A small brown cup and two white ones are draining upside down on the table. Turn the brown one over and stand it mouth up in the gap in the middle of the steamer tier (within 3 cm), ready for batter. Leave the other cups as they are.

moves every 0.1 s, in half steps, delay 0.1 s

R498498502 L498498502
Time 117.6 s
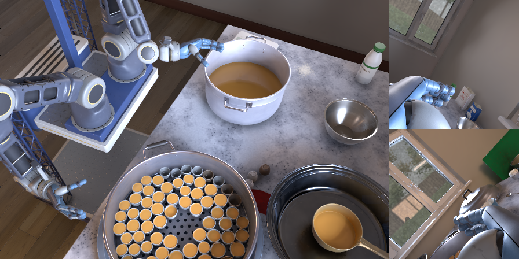C553 R413746371598485509509502400081t513490603i518589604m503590605r489590602e364676407 L513702477585513448447504415081t513510603i518411604m503411605r489410602e429641525

hold
Ri501500500r500491501
R500498502m501500500r500464495
Ri502500500m502500500r502446473
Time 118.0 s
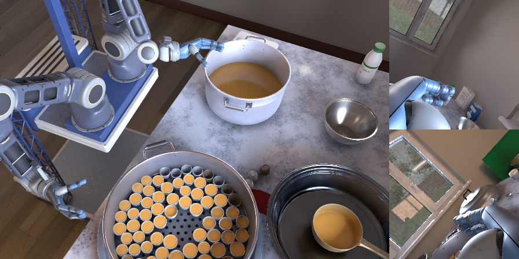C553 R413746371598485509509502400081t513490603i518589604m503590605r489588602e364676407 L513702477585513448447504415081t513510603i518411604m503411605r489410602e428641525

Rr502456456
Rr502479460
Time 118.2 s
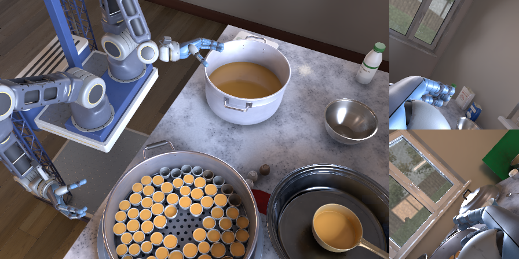C553 R413746371598485509509502400081t513490603i519589604m505590605r490544588e364676407 L513702477584513448447504415081t513510603i518411604m503411605r489410602e428641525

hold
hold
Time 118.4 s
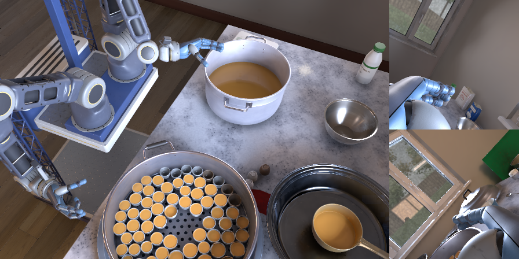C553 R413746371598485509509502400081t513490603i520589604m505590605r491534564e364676407 L513702477584513448447504415081t513510603i518411604m503411605r489410602e428641525

Rr500500497
hold
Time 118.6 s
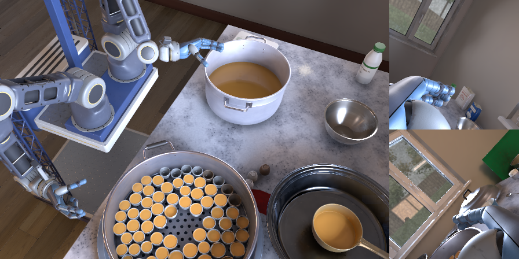C553 R413746371598485509509502400081t513489603i520589604m505590605r491534557e364676407 L513702477584513448447504415081t513510603i518411604m503411605r489410602e428641525

Li501500500r500509501
Lm501500500r500536496
